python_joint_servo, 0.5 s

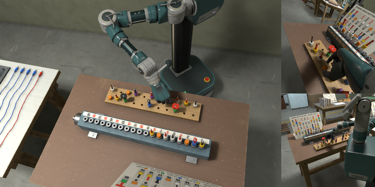R joints 82 116 -93 125 84 -41 27, 359 -408 844, 4 24 -97, 98 -18 0, 15, tips 15 25 124, 15 69 126, 6 43 74, -10 40 66, -21 39 59. Torso joints 575. Base. Camera 808 -673 1874, -47 13 -87, 49 86 -13
arm.servo_j([1.435, 2.016, -1.631, 2.187, 1.462, -0.709, 0.463])
arm.gripper.move(0.015)
arm.move_thumb(0.015, 0.025, 0.124)
arm.move_index(0.015, 0.069, 0.126)
arm.move_middle(0.006, 0.043, 0.074)
arm.move_ring(-0.010, 0.040, 0.066)
arm.move_little(-0.021, 0.039, 0.059)
torso.move(0.575)
base.move(0.000, 0.000, 0.000)

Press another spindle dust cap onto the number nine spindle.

arm.servo_j([1.420, 2.001, -1.685, 2.177, 1.409, -0.648, 0.487])
arm.move_thumb(0.014, 0.025, 0.124)
arm.move_index(0.015, 0.069, 0.125)
torso.move(0.576)
